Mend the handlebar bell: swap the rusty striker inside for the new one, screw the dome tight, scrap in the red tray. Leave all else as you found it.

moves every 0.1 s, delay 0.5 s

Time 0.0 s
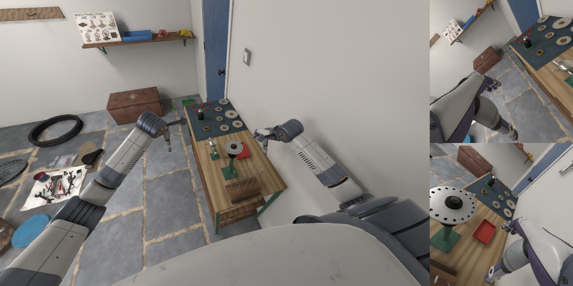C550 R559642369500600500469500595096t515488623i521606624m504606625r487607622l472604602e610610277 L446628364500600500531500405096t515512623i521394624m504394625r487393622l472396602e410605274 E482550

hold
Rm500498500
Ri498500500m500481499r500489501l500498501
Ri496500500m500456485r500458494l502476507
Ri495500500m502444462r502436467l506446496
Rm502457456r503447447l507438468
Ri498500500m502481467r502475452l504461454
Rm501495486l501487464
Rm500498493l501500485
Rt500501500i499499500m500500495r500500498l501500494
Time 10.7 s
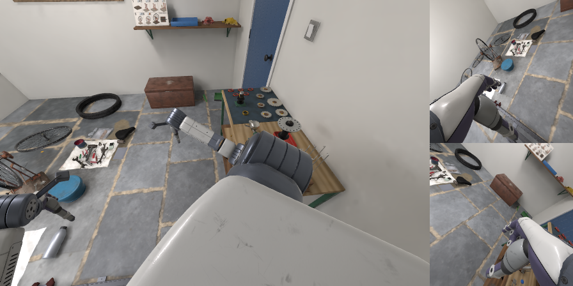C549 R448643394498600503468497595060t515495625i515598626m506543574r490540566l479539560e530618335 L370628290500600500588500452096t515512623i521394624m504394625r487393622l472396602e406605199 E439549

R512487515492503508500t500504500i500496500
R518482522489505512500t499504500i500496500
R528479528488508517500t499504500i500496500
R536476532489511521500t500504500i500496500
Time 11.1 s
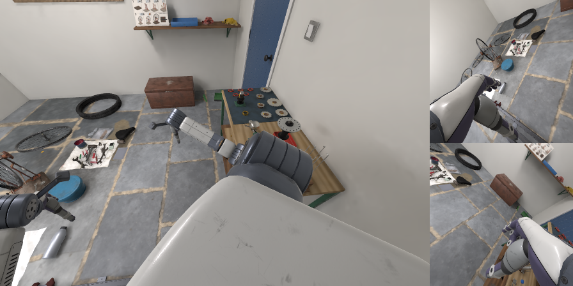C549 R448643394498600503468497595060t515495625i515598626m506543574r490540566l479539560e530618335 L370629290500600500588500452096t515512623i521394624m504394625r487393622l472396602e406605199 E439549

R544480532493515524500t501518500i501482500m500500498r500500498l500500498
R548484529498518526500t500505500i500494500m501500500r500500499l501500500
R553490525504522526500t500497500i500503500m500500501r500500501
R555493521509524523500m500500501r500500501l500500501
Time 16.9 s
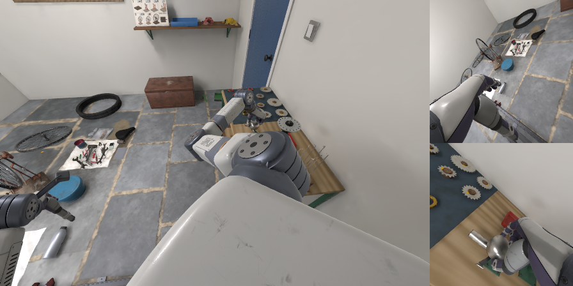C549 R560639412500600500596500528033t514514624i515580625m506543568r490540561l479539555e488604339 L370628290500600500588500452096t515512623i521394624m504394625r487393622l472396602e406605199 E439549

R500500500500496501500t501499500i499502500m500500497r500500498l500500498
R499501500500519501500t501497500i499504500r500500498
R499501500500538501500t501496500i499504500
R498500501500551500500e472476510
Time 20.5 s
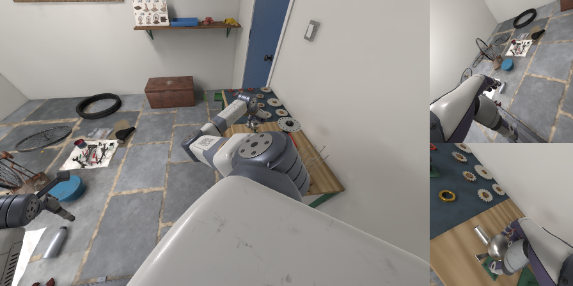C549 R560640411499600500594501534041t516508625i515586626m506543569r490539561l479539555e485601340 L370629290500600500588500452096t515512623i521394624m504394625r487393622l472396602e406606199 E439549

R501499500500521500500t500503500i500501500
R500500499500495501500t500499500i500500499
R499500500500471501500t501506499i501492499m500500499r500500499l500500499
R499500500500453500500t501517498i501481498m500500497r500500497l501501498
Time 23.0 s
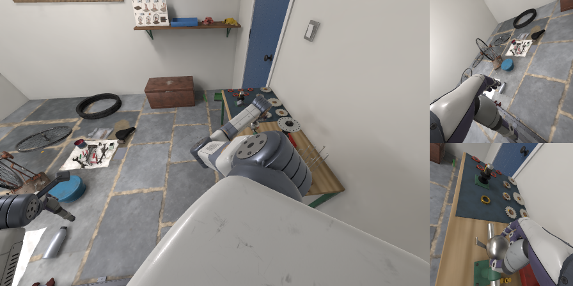C549 R560640412500600500544500590035t515512625i515581626m506545564r490541557l478541552e493610336 L370629290500600500588500452096t515512623i521394624m504394625r487393622l472396602e406606199 E439549

R502500500500556499500l500500502
R501499501500558500500t500501500m500500505r499500502
R501499500500557500500t500504500i500496500m500500506r499500506l500499506
R501499500499554500500
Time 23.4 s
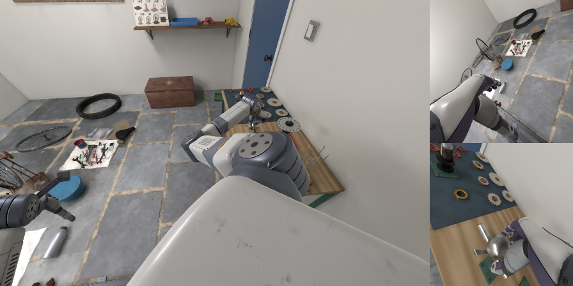C549 R560640411499600500585501553041t515508625i515585626m506544564r491540558l478540552e484601339 L370629290500600500588500452096t515512623i521394624m504394625r487393622l472396602e406606199 E439549

R501500500499543500500t500504500i500496500
R501500500500525500500t500504500i501500500
R499500500500501500500t500501500i500498500
R499500500500475501500t501508499i501492499m500500498r500500499l501500499
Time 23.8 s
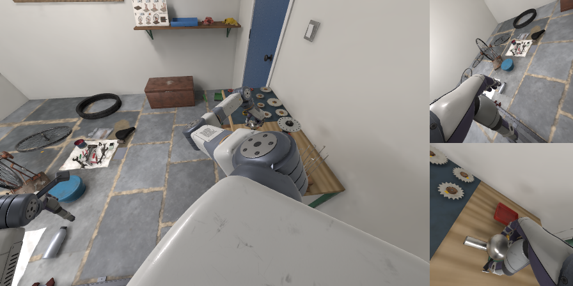C549 R560640411499600500598501479042t515508624i515586626m506544570r491540560l478540554e488593348 L370628290500600500588500452096t515512623i521394624m504394625r487393622l472396602e406605199 E439549

R499500500500456501500t501514498i501485498m500500497r500500497l501500497e463520474
R499500499501445500500t501516498i502483498
R499499500501442500500t500517498i502481498m500500497r500500497
R500499500500441499500t500516498m500500497r500500497l501500498e477525468
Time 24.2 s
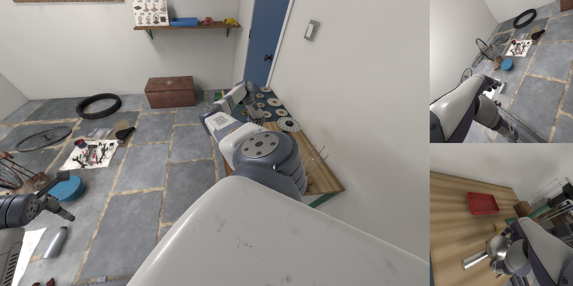C549 R560640411500600500570500429037t514511624i515582626m506544574r490540566l478539559e501586357 L370628290500600500588500452096t515512623i521394624m504394625r487393622l472396602e405605199 E439549

R500500500500442499500t499514498i501483498m500500497l501500498e491529471
R500500500501443499500t500512498i501484498m500500497r500500497l500500498
R500500500501445500500t499511499i501486499m500500497r500501497l500500498e511525484
R500499500501447500500t500510499i502487499m500500497l500500498
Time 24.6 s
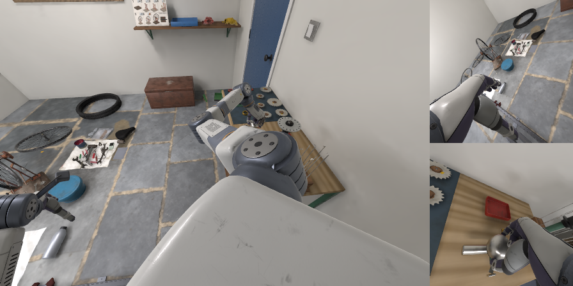C549 R560640411499600500596501470033t515514624i515581625m506544572r490540563l479539557e490592349 L370628290500600500588500452096t515512623i521394624m504394625r487393622l472396602e406605199 E439549

R500499500501452500500t499506499i501491499r500500499
R500499500501472500500t500502500i500497500m500500501r500499501l500500501
R500499500501495500500t500499500i499501500m500500502
R499500500500520500500t500497500i500504500
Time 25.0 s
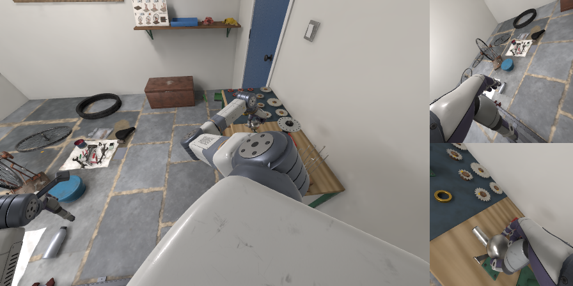C549 R560640411500600499588501548033t515514624i515581625m506544568r490540561l479539555e485602339 L370628290500600500588500452096t515512623i521394624m504394625r487393622l472396602e406605199 E439549

R499500499500539500500t500497500i500505500
R499500500500550500500i500503500
R500499501500554500500t500497500i500501500m500500501r500500501l501500501e484474513
R500499501500556500500t500498500m500500504r500500502l500500502
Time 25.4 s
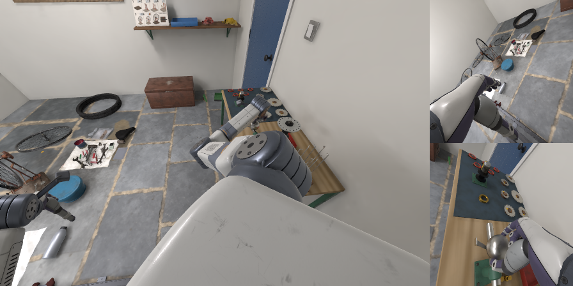C549 R560640411500600500545500589034t515513624i515581625m506544566r490540559l479539553e493610336 L370628290500600500588500452096t515512623i521394624m504394625r487393622l472396602e405606199 E439549

R501499501500557499500t500499500m500500505
R501499501499557499500m500500505r500500502l500500502
R501500500499558499500t500505500i501496500r500500505l501500504
R501500500500555499500m500500502
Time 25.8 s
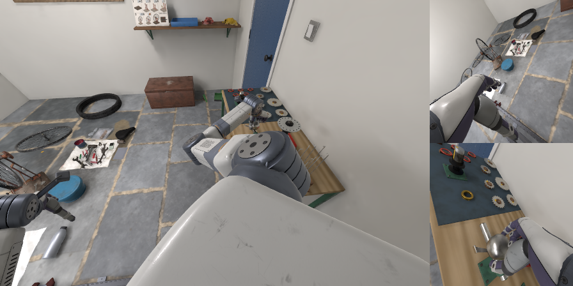C549 R560640411499600500579501562040t515510624i514586626m506544568r490540560l478539554e485604338 L370629290500600500588500452096t515512623i521394624m504394625r487393622l472396602e406606199 E439549

R501499500500550500500t500505500i500496500
R501499500500534500500t501500500i500499500
Rt500506500i500493500m500500499r500501499l500500499
R500500500500487501500t501513499i501487499m500500497r500500497l500500497
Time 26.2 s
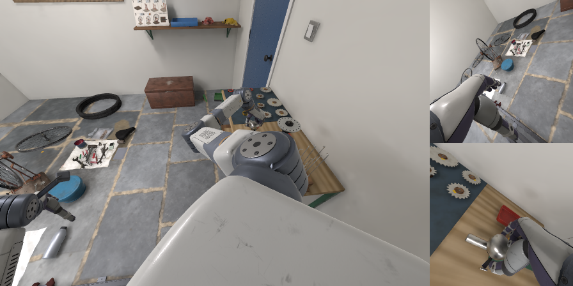C549 R560640411499600500599501489041t515508624i514586626m506544572r490540562l478539556e487595346 L370629290500600500588500452096t515512623i521394624m504394625r487393622l472396602e406606199 E439549

R499500500500465501500t501517498i501484498
R499500500500449500500m500500497r500500497e460524470
R499500499500443500500t501518497i502482497m500500497r500500497l501500497
R499500499500441500500t500515498i502484498m500500497r500500497
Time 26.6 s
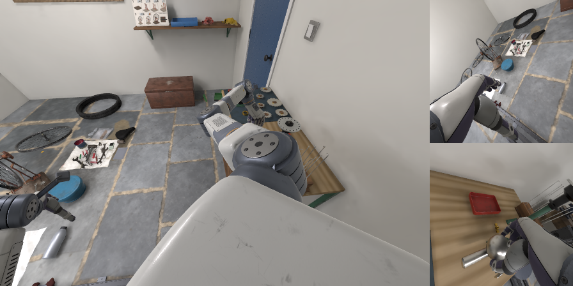C549 R560640411500600500572500430036t515512624i515582626m506544574r490540566l479539560e500586357 L370629290500600500588500452096t515512623i521394624m504394625r487393622l472396602e406606199 E439549

R500500499500442499500t499512499i502486499m500500497r500500497e484527469
R500500500501444499500t498510499i501487499m500500497r500500497l500500498e499530473
R500500500501444500500t498509499i501488499m500500497l500500498
R500500500501445501500i501489499m500500497r500501497l500500498
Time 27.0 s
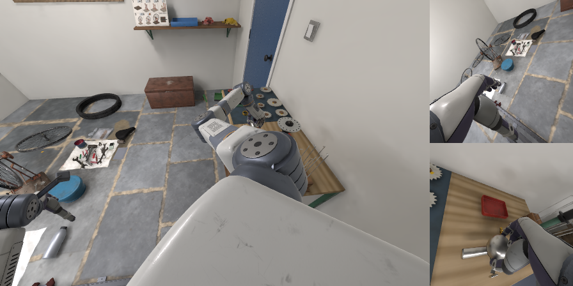C549 R561640412499600500592501462033t516514624i515580625m506544571r490540563l479539557e492592351 L370629290500600500588500452096t515512623i521394624m504394625r487393622l472396602e406606199 E439549

R500500500501448500500t499508499i501490499m500500497e527525492
R500500500501461500500t500504500i501495500m500500499r500500499
Rt501500500i500501500m500500502r500499501l500500501
R500500500500508501500t501498500i500503500
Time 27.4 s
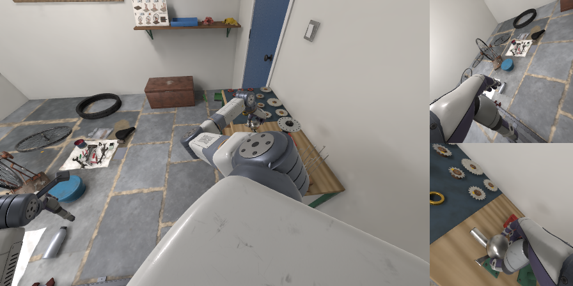C549 R560640411500600499592500538033t516514624i515581626m506544567r490540560l479539554e485602339 L370628290500600500588500452096t515512623i521394624m504394625r487393622l472396602e406606199 E439549

R499500500500531501500t500496500i500505500
R499500500500546500500r500500501
R499500500500553500500
R500500501500556499500t500498500i500499500m500500503r500500503l500500502e488475515
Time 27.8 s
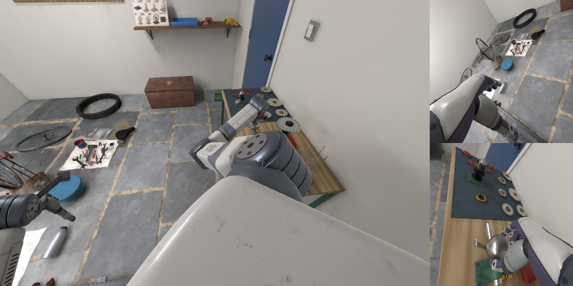C549 R560640411501600500547500588034t515514624i515581626m506544564r491541557l479539552e493611335 L370629290500600500588500452096t515512623i521394624m504394625r487393622l472396602e406606199 E439549

R500499502500556499500i500499500m500500505r500500503
R501499501500557499500m500500506
R501499500499557500500r500500502l500500502
R501499500499557500500t500504500i500496500m500500503r499501504l500500504
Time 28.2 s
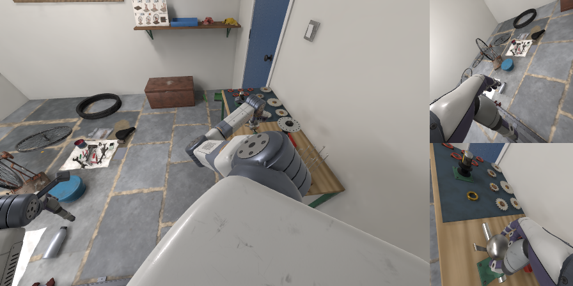C549 R560640411499600500572501569039t515510624i515586626m506544567r491540559l479539553e487606337 L370629290500600500588500452096t515512623i521394624m504394625r487393622l472396602e406606199 E439549

R501499501500553500500
R501500500500543499500i500496500
R500500500500525500500t500499500i500499500r500500501
R500500500500501501500t500505500i500494500m500500499
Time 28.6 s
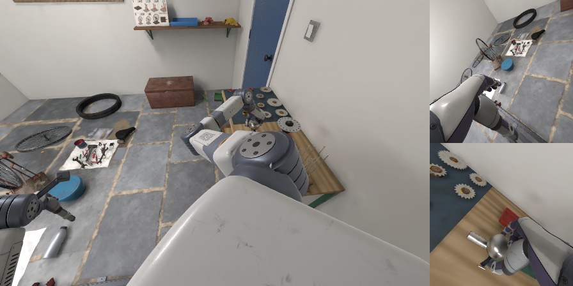C549 R560640411499600500600501499041t516508624i515585626m506544571r491539562l479539555e486597344 L370629290500600500588500452096t515512623i521394624m504394625r487393622l472396602e406606199 E439549

R500500500500475501500t500512499i501488499m500500497r500500497l501500498
R499500500500455500500t501517498i502483498
R499500500500446500500m500500497l501501497e461524468
R499500500500442500500t500518497i501481497m500500497r500500497l501500498
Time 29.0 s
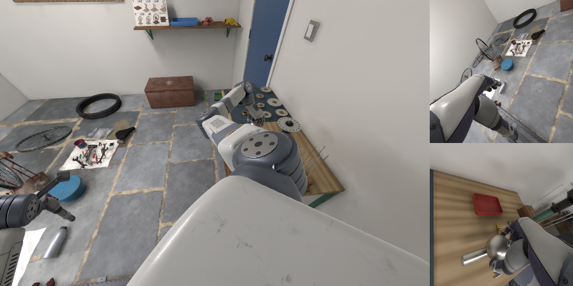C549 R560640411500600500575500434037t515511624i515582626m506544574r490540565l478539559e499588356 L370629290500600500588500452096t515512623i521394624m504394625r487393622l472396602e406606199 E439549

R499500499500442500500t500516498i501483497m500500497l501500498e476521470
R500500499501442499500t500514498i501484498m500500497r500500497l500500498e492531470
R500500499501443499500t499512498i501486498m500500497r500500497l500500498e505532475
R500499500501444500500t499510499i501488499m500500497l500500498
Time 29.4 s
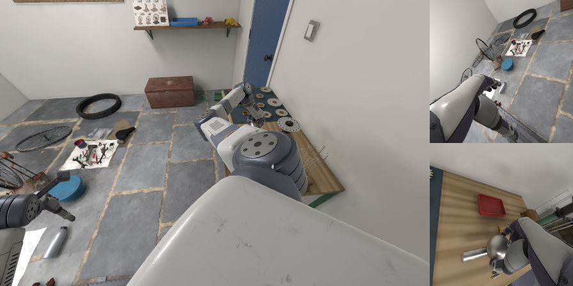C549 R561640411499600500588501453034t516513624i515580626m506544572r490540564l479540558e494591352 L370629290500600500588500452096t515512623i521394624m504394625r487393622l472396602e406606199 E439549

R500500500501445500500t498508499i501489499m500500497r500501497l500501498
R500499500501453500500m500500497l500501498
R500499500501471500500m500501498l500501498
Rm500501498r500501499
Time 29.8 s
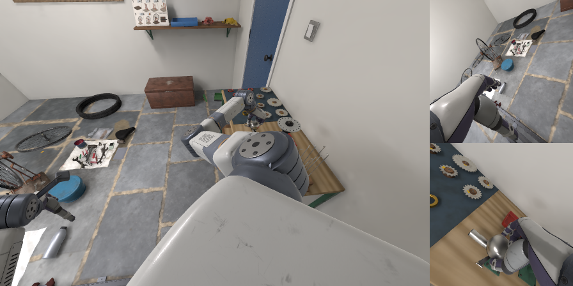C549 R560640411499600499595501531033t516514624i515581625m506544568r490540561l479540555e485601340 L370628290500600500588500452096t515512623i521394624m504394625r487393622l472396602e406605199 E439549

Ri501488499l500501499
hold
Ri501490499r500501499
R500499499500501500500t500504500i501495500
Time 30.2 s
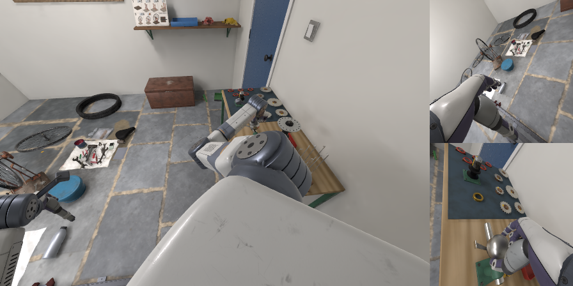C549 R560640411500600500551500586033t515514624i515581625m506544564r490541558l478541552e492611335 L370628290500600500588500452096t515512623i521394624m504394625r487393622l472396602e406606199 E439549

R500498499500502500500t500499500i500501500r500499500l500499500
R500498499500515500500t500497500i500503500r500499501
R500498500500533500500t500496500i500504500
R499499500500547500500e474477507
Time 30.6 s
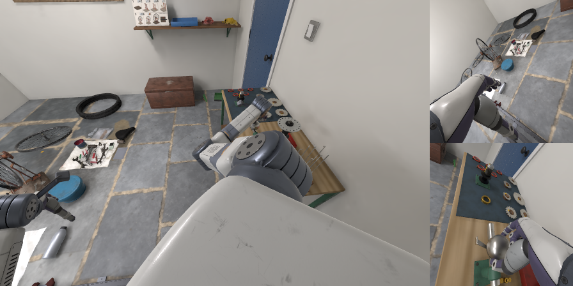C549 R560640411500600500543500590034t515514624i515581625m506545563r490542557l478542551e495612335 L370629290500600500588500452096t515512623i521394624m504394625r487393622l472396602e406606199 E439549

R499500500499553500500i500502500
R499500501499555500500t500498500m500499505r500500503l500500501e490476516
R500500501500557499500m500498507r500499503l501499505
R502499501500557499500i500499500m500498507
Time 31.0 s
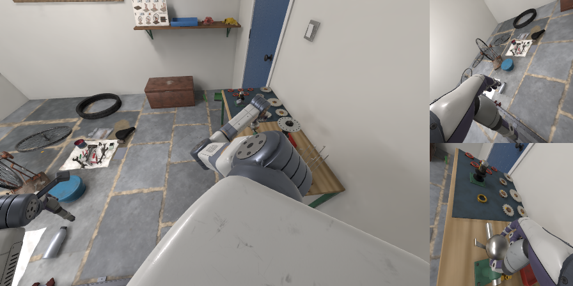C549 R561639411500600500555500584037t515512624i515583625m506545562r490541557l478541551e493611335 L370628290500600500588500452096t515512623i521394624m504394625r487393622l472396602e406606199 E439549

R501499501499557499500m500500506r500499506l501499503
R501499500499556500500t500505500i500495500m500501506r500500506l501499505
R501500500499554500500m500501504
R501500500500541500500i500495500
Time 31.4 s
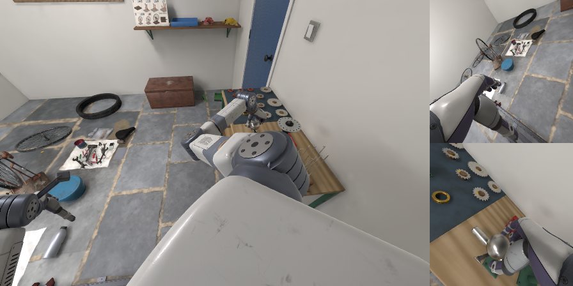C549 R560639411499600500597501526041t515509624i515586625m506544565r490541558l478541552e485601339 L370629290500600500588500452096t515512623i521394624m504394625r487393622l472396602e406605199 E439549

R500499500500523500500t500501500i500498500l500500501
R499500499500498500500t501507500i500492500m500500499r500500499l500500499
R499500499500473501500t502514499i501486499m500500497r500500497l500500497
R499500500500454501500t502518498i501484498e464523473
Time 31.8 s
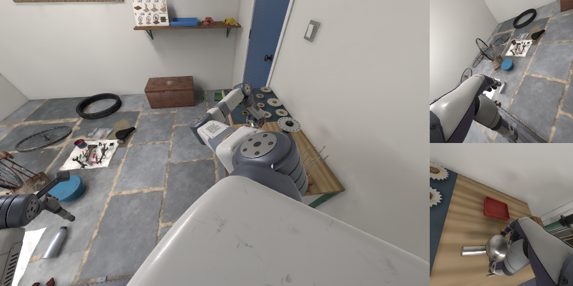C549 R560639411500600500587500451038t515510624i515583625m506544573r491540565l479539558e493592351 L370629290500600500588500452096t515512623i521394624m504394625r487393622l472396602e406606199 E439549

R499500500501444500500t501519497i502482497m500500497r500500497l501500497
R500500500501442499500t500518497m500500497r500500497l501501497
R500500500501443499500t499515498i502484498m500500497
R500500500500445500500t499512499i502486499m500500497r499500497l500500498
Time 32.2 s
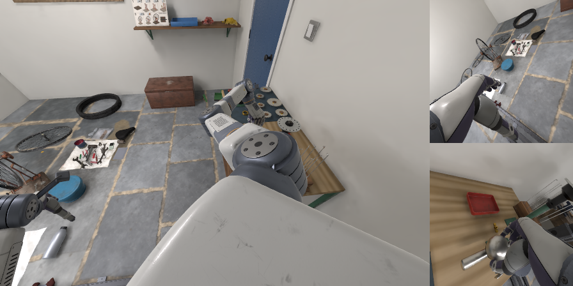C549 R560639411500600500575500434035t515512624i515580626m506544574r490540565l479539559e500587356 L370628290500600500588500452096t515512623i521394624m504394625r487393622l472396602e406606199 E439549

R500500500500445500500t499511499i502487499m500500497r499500497l500500498
R500500500501446500500t499510499i502488499m500500497l500500498e509521486
R499500500501447500500i501488499m500500497r500501498l500501498
R500500500501453500500t500507499i501491499
